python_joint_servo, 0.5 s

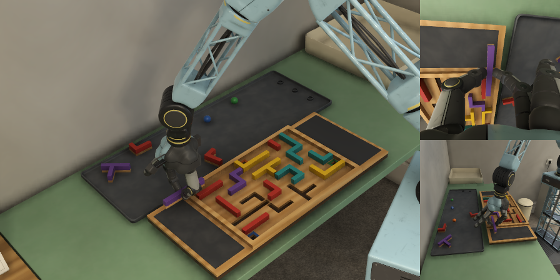R joints 2 40 11 108 -21 28 45, 717 52 100, 10 -5 -99, 93 -35 11, 8, tips 0 -18 176, 30 108 170, 0 14 179, -30 110 169. Torso joints 547. Base. Camera -21 1083 1231, 42 -67 -61, -88 -48 -7
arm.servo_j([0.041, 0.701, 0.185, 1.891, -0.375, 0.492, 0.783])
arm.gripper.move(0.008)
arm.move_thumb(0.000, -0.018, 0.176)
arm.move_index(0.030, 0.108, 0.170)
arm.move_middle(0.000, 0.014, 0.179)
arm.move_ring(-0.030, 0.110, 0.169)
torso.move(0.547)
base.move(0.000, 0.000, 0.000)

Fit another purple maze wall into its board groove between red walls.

arm.servo_j([-0.161, 0.530, -0.067, 2.297, -0.490, 0.176, 0.937])
arm.gripper.move(0.000)
arm.move_thumb(0.000, -0.013, 0.174)
arm.move_index(0.030, 0.112, 0.168)
arm.move_middle(0.000, 0.006, 0.175)
arm.move_ring(-0.030, 0.112, 0.168)
